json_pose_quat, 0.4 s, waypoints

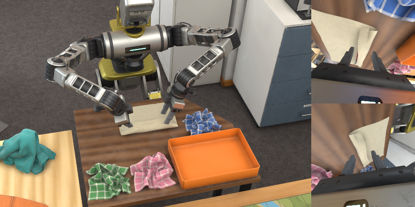R 455 -127 897, -33 39 -86, -92 6 38, 48. L 440 37 857, 0 -38 -93, 100 -7 3, 53. Base. Camera 1727 -407 2164, -71 22 -67, 28 96 2
{"right": {"position": [0.455, -0.127, 0.897], "rotation": [0.005, -0.632, 0.728, 0.266], "gripper": 0.048}, "left": {"position": [0.440, 0.037, 0.857], "rotation": [0.140, 0.718, 0.669, -0.130], "gripper": 0.053}, "base": [0.000, 0.000, 0.000]}

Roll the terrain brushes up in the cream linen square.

{"right": {"position": [0.468, -0.112, 0.882], "rotation": [-0.092, -0.587, 0.717, 0.364]}, "left": {"position": [0.441, 0.027, 0.828], "rotation": [0.131, 0.717, 0.671, -0.138]}}
